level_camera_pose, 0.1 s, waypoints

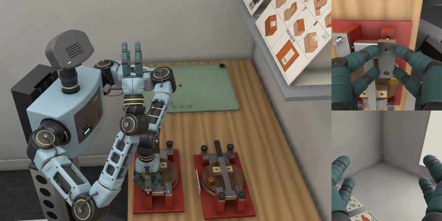R -102 602 1039, -3 -76 65, 3 -66 -75, 99, tips 19 -58 131, 19 58 131, -19 58 131, -19 -58 131. L -72 1147 998, 0 100 0, -100 0 -5, 19, tips 19 17 130, 19 -18 131, -19 -18 130, -19 17 130. Base. Camera 1282, 0 63 78, 100 0 0
R474651510497424565503434425099t500500500i500500500m500500500r500500500 L482787499500600500400500495019t500500500i500500500m500500500r500500500 B500500500

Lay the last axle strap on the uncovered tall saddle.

R475651510497425566503434425100m500499500 L482787499500600500400500496004t500492497i500514495m500514495r500487495 B500499500
